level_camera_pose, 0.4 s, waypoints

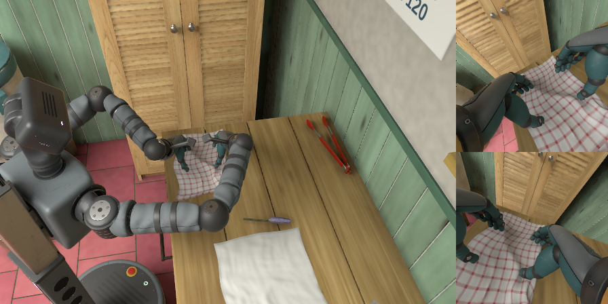R -33 987 857, -31 95 4, -5 -6 100, 71, tips 15 4 125, 21 90 126, 4 90 126, -13 91 122, -28 92 108. L -136 988 840, 31 95 7, 5 6 -100, 70, tips 15 -4 124, 21 -89 126, 4 -90 125, -12 -90 121, -28 -92 108. Camera 1879, 0 75 66, 100 0 0
R492747464469595504495494600071t500500500i500500500m500500500r500500500l500500500 L466747460531595507505506400070t500500500i500500500m500500500r500500500l500500500

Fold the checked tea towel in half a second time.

R491753464469595504496494600070t500502500i500499500r500498500l500498501 L466753460531595507505506400071
